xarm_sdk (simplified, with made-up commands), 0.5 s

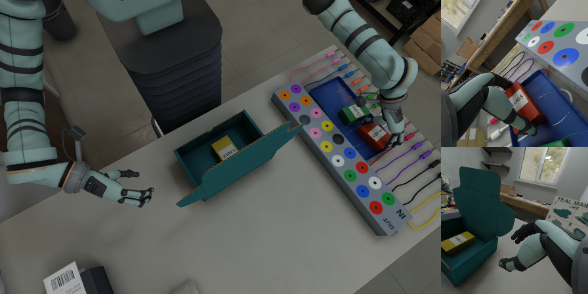R 439 -238 160, 0 60 -80, 96 24 17, 44, tips 13 11 104, 17 67 105, 3 67 105. L 600 403 43, -1 0 -100, -99 -14 0, 81, tips 13 10 103, 18 -87 105, 3 -83 105. Base. Camera 621 -132 697, -30 16 -94, 48 88 0
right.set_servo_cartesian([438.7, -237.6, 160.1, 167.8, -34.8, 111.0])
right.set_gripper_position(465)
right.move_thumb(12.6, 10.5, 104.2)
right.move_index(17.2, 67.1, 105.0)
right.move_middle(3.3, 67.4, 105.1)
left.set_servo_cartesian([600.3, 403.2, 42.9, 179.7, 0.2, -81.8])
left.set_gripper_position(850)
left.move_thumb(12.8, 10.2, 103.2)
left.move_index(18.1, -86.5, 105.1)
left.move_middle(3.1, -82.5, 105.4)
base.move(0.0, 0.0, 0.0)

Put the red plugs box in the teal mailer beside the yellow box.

right.set_servo_cartesian([438.3, -237.4, 160.5, 167.7, -34.8, 111.0])
right.set_gripper_position(467)
right.move_thumb(12.9, 9.9, 104.1)
right.move_index(17.1, 67.1, 105.0)
right.move_middle(3.3, 67.2, 105.1)
left.set_servo_cartesian([559.6, 349.6, 101.1, 179.9, 0.2, -82.3])
left.set_gripper_position(710)
left.move_thumb(12.9, -1.0, 105.8)
left.move_index(17.7, -80.4, 106.9)
left.move_middle(3.5, -76.2, 105.3)
base.move(0.0, 0.2, 0.0)
